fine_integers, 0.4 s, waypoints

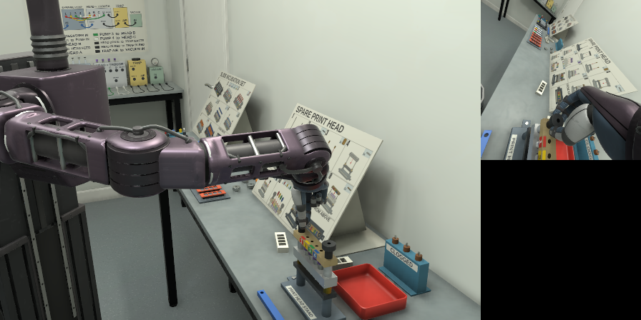R 542 101 155, 1 2 -100, -26 97 1, 14, tips 12 23 104, 21 51 105, 4 49 105, -8 34 50, -18 33 45. Base. Camera 802 -676 559, -42 84 -33, 90 44 -3
54247,10082,15472,-4133,31035,235,1400,1173,2329,10407,2057,5088,10524,416,4889,10482,-806,3370,4990,-1783,3313,4521,0,0,0

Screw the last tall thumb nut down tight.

54309,10076,15419,1855,31248,41,28,1668,5383,9059,1753,3488,9824,439,3441,9738,-806,3420,4790,-1789,3433,4292,-4,-6,-1
